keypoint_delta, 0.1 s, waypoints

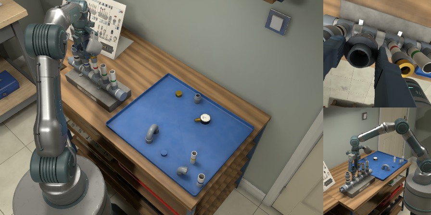R -336 1003 1123, 0 100 0, 74 0 -67, 55. Base. Camera 1209, 1 78 63, 100 -1 0

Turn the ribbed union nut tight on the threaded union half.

R492500494521500511478500488 B500501500
